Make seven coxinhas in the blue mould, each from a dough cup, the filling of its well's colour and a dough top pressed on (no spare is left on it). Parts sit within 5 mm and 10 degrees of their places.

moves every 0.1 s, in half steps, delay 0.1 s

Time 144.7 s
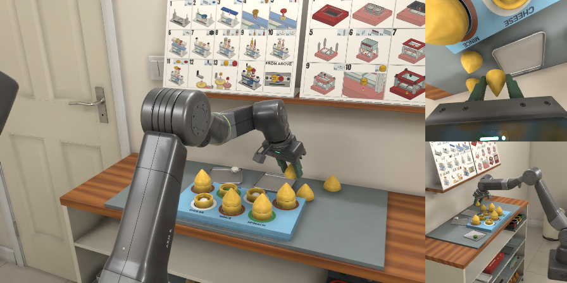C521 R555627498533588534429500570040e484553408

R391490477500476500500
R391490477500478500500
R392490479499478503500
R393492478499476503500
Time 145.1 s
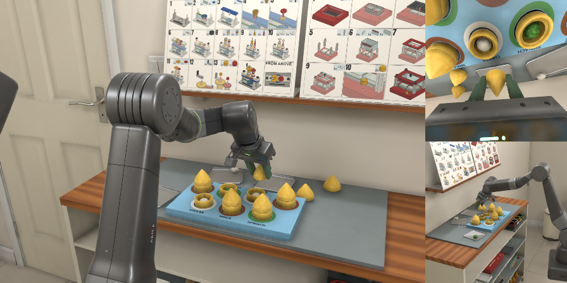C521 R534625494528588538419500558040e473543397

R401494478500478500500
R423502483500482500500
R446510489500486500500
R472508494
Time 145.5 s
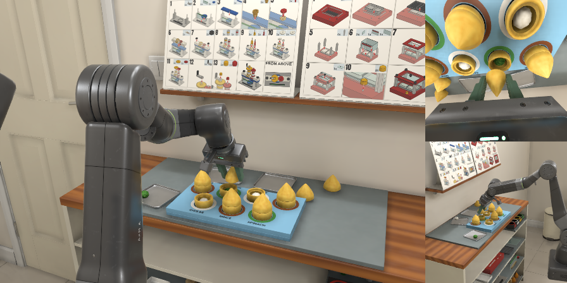C521 R512625490521588542410500543040e465538388

hold
hold
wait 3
R501500497
hold
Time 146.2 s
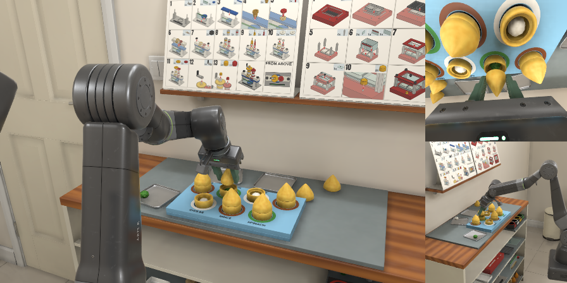C521 R510626490520588543409500542040e464537387

hold
hold
R499512498
R498524497500498500520
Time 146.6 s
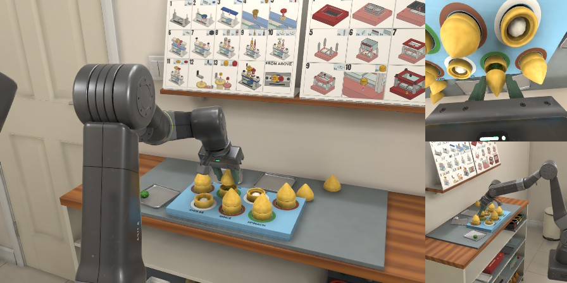C521 R510626490520588543409500542040e464537387

R498518497
R501502497501500502500
R501498497
hold
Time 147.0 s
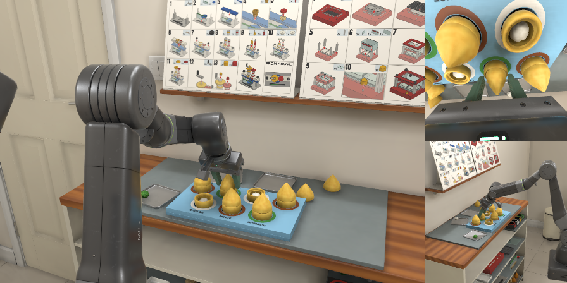C521 R510630489519588543409499541058e464538388

hold
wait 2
R499474498
R502448499502500499500
R512424500
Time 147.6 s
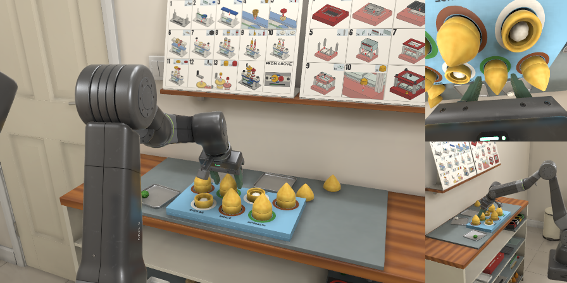C521 R510628489519588543409499541060e464538388

R529418501502500499500
R562440501503500498500
R589474503503500498500
R604504503503500498500
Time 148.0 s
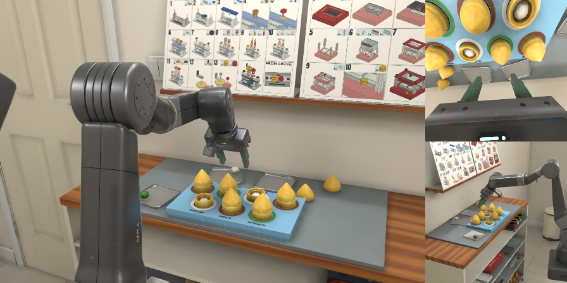C521 R517613490520587545409500541060e465537384

R605518505503500498500
R604524503503500498500
R604524503503500498500
R604524503503502498500
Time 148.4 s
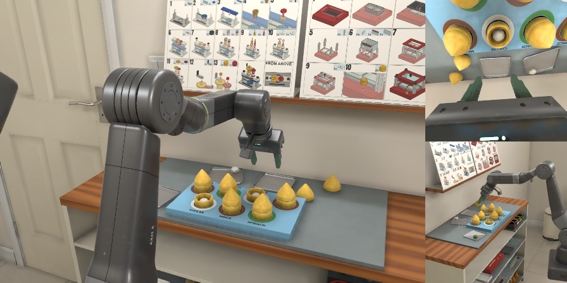C521 R537615491520586546409500541060e475541391

R604524503503502498500
R602524504503500498500
R602522504505500497500
R598524504
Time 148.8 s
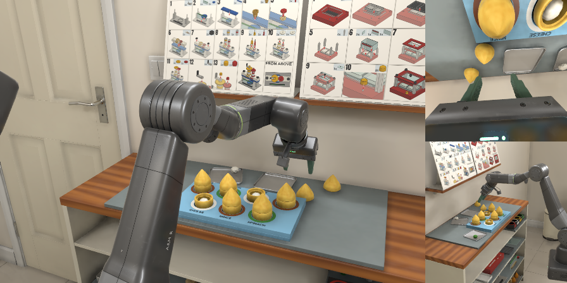C521 R563622492521585548409500541060e488548399

R591526506503500498500
R569526508503500498500
R546522509
R520510506
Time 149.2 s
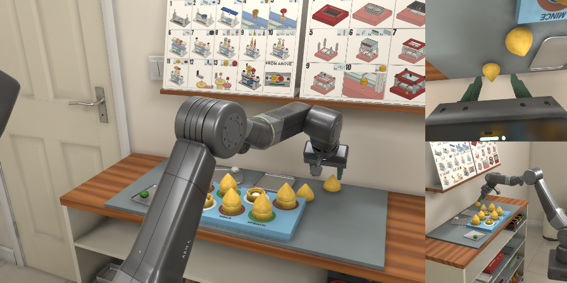C521 R583628493522584550409499541060e500558405

hold
R497496499
hold
hold
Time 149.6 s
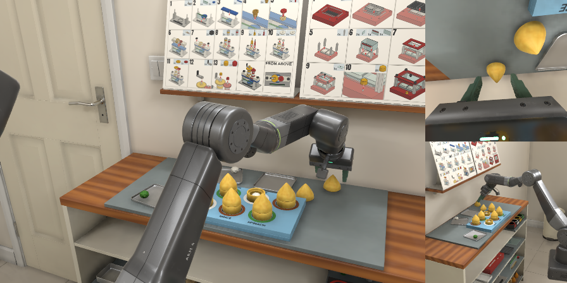C521 R586629494523583551409500541060e503560406

hold
R496496498
R494496499
hold
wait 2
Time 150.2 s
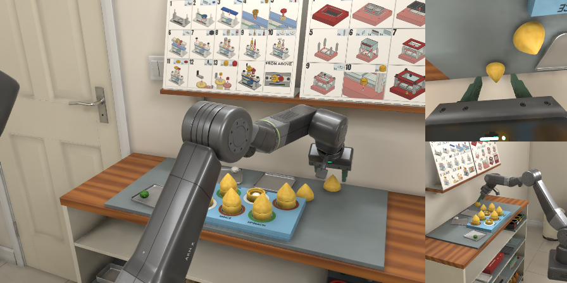C521 R585629494523583551409500541060e502560406

R504518510
R511538521502500499497
R514548526
R509540522
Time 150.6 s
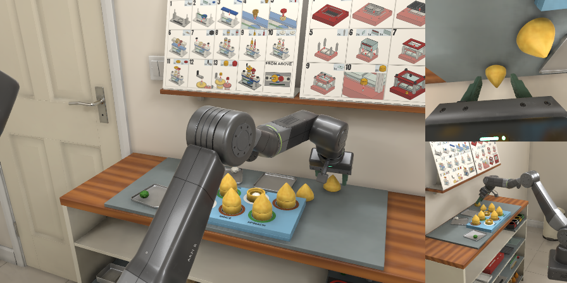C521 R587635497523583551409500541060e504563408

R504522514500500500497
hold
hold
R498496497501500497497
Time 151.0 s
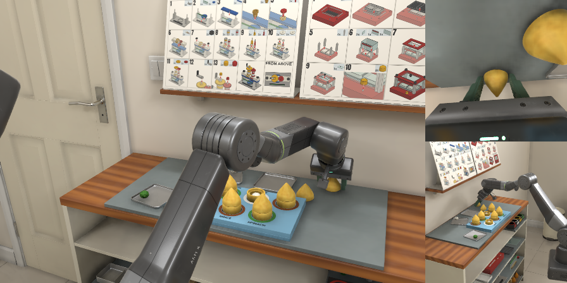C521 R588639500523583551409500541054e506567412

hold
R499498498500500500497
hold
R499498498500500500497
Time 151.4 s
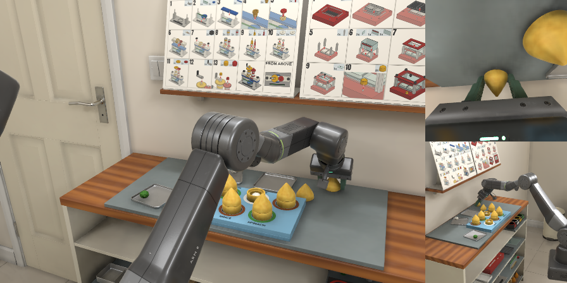C521 R588639500523583551409500541049e506567411

hold
R497498499500500500497
hold
R497498499500500500497
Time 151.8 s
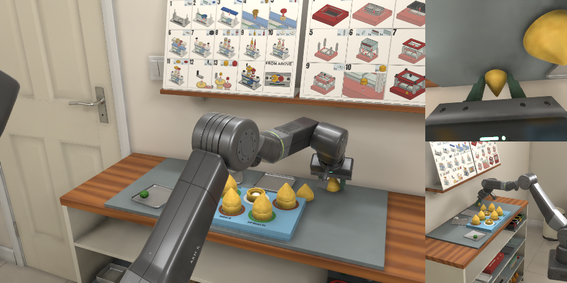C521 R588639500523583551409500541046e506567411

hold
hold
R496498498500500500497
R498498497500500500496
R499498498500500500508
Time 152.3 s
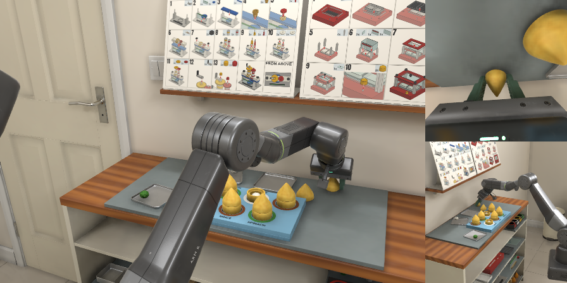C521 R588639500523583551409500541043e506567411

R499498498500500500508
hold
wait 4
R492480488
R487460475
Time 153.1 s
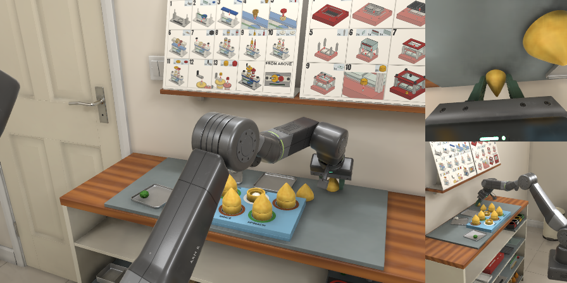C521 R588639500523583551409500541041e506567411

R476438463
R465428456
R443432455
R425446460
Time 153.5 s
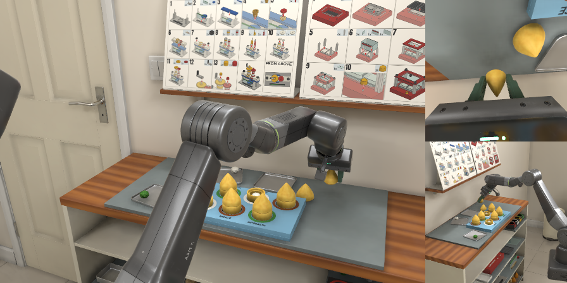C521 R584628493523583551409500541041e501558404

R411466469
R402484477
R397494483
R398494484
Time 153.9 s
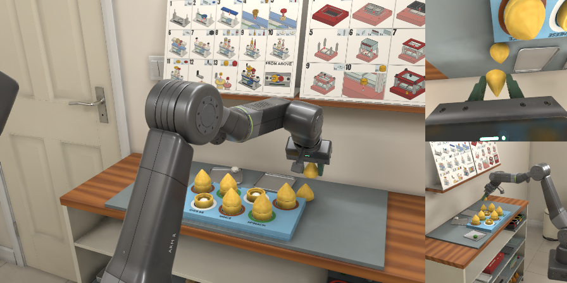C521 R565620486523583551409500541041e487546394

R398496484
R398498484
R400504485
R410512486
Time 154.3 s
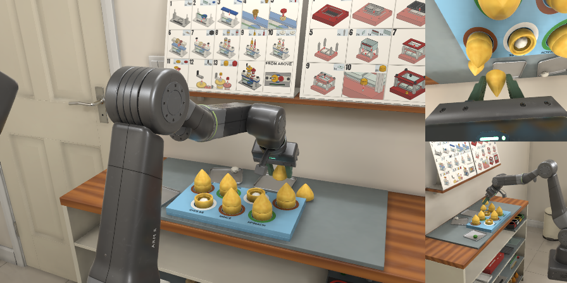C521 R543620483524583551409500541041e475538386

R439524489
R465530494
R485520498
hold
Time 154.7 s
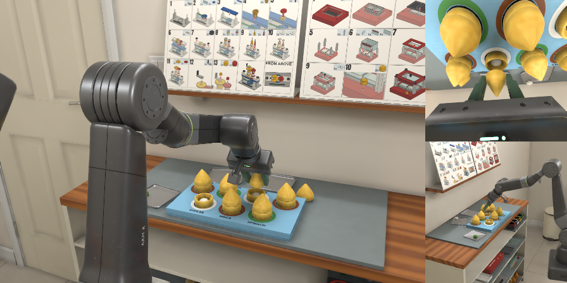C521 R529625481523583551409500541041e469536382

hold
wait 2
R501500497
hold
hold
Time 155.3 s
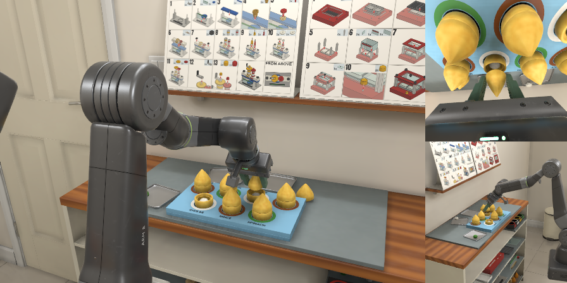C521 R529626481523583551409500541041e469536382

R501498497500502500500
hold
R499498498
R499506498
R499520498501498502500
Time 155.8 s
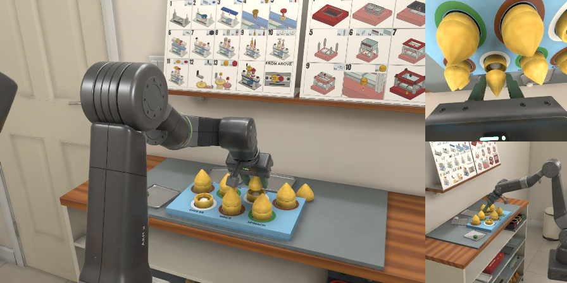C521 R529626481524583550409500542041e469536382

R499522498501498502518
R498510497
R498500497
hold
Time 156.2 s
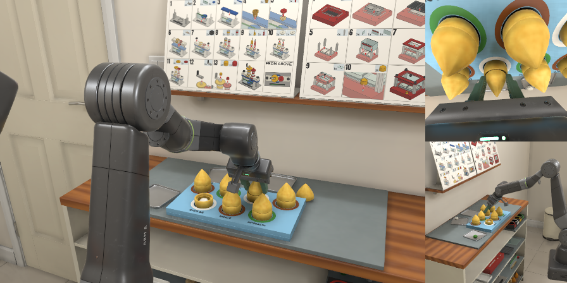C521 R529630481522583551409499541041e470537383

hold
hold
hold
hold
R499476498496500500500
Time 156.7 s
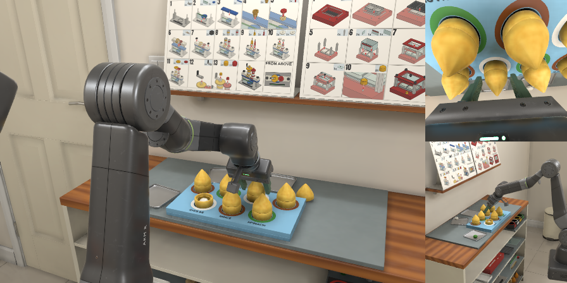C521 R529630480522583551409499541059e470537383

R502452499492500503500
R509432499487500506500
R524426501484500508500
R554450506482500509500
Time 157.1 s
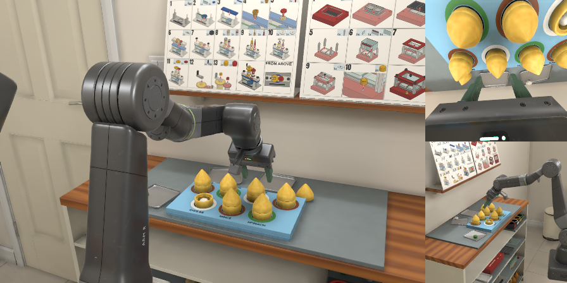C521 R530619481520587545409500541059e469536382

R579488509481500507500
R592522510481500507500
R591536509481500507500
R585544507481500507500
